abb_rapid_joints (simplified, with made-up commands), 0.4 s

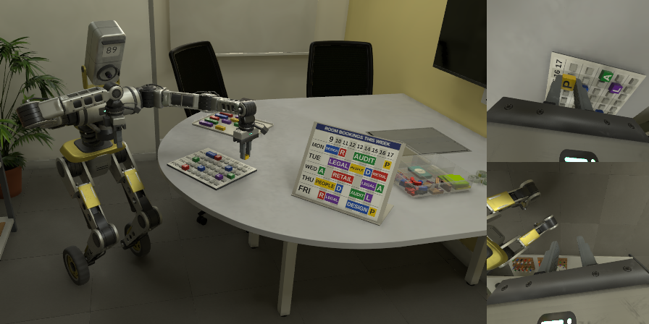R joints 115 36 -86 117 -63 97 8, 329 -98 172, 0 0 -100, 97 -25 0, 35. L joints 89 35 -72 46 -103 103 15, 586 350 81, 0 0 -100, 9 -100 0, 23. Torso joints 225. Base. Camera 1829 -867 896, -64 63 -44, 68 73 4
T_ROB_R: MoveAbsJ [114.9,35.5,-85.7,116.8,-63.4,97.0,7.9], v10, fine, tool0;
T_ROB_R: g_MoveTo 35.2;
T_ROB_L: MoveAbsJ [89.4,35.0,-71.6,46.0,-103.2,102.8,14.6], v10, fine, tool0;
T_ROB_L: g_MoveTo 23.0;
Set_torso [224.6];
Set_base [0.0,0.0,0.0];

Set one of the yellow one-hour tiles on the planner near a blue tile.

T_ROB_R: MoveAbsJ [114.9,35.6,-85.7,116.8,-63.4,97.0,7.9], v10, fine, tool0;
T_ROB_L: MoveAbsJ [87.2,32.4,-72.1,42.9,-103.7,99.3,13.7], v80, fine, tool0;
T_ROB_L: g_MoveTo 0.0;
Set_base [-0.2,0.0,0.0];
